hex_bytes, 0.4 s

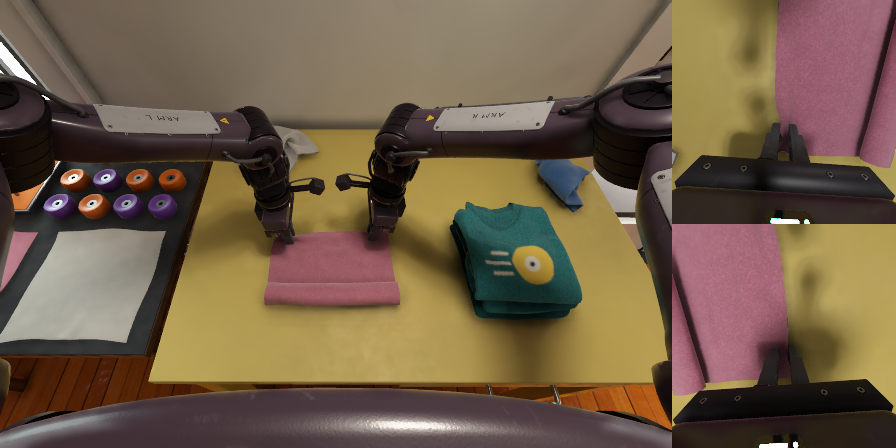R 84 621 392, -11 99 -7, 0 7 100, 14. L -106 621 382, 10 99 -7, 0 -7 -100, 12. Base. Head 0 56. Camera 1415, 0 83 56, 100 0 0

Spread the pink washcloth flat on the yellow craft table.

7F97DA802800800800EA67F88267FF7F8802807EC1800800800800800
